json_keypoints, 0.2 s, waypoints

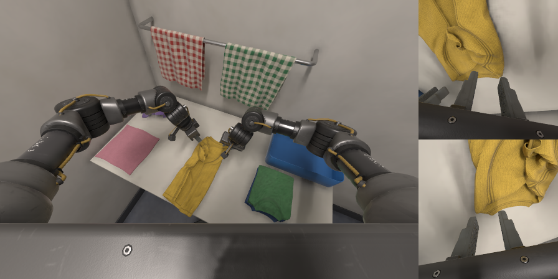R 538 -97 82, 33 11 -94, 32 92 23, 32. L 568 62 120, 12 -32 -94, 87 50 -6, 32. Base. Head 0 56. Camera 121 0 758, 56 0 -83, 0 -100 0
{"right": {"points": [497.7, -110.5, 194.7, 529.4, -120.9, 76.5, 546.2, -73.1, 88.3]}, "left": {"points": [552.9, 100.2, 232.5, 590.2, 74.5, 118.3, 545.1, 48.8, 121.2]}, "base": [0.0, 0.0, 0.000], "head": [0.001, 0.977]}

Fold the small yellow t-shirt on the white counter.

{"right": {"points": [496.8, -108.9, 190.3, 529.7, -119.0, 72.4, 546.0, -71.0, 84.4]}, "left": {"points": [562.2, 95.2, 222.4, 598.2, 72.4, 107.2, 557.1, 40.9, 112.3]}, "base": [0.0, 0.0, -0.001], "head": [-0.009, 0.977]}
